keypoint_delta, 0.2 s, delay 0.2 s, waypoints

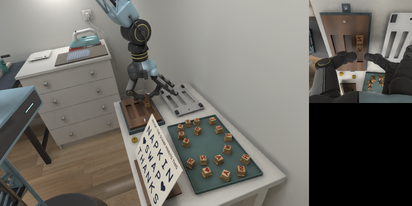R -84 434 675, 0 100 2, 96 0 27, 19, tips 0 -22 158, 30 124 157, 0 20 160, -30 119 162. Base. Camera 502, -7 57 82, 99 12 0

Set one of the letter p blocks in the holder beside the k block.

R534493468505499516497499480t500499500i500501500m500501501r500503497 B500500500
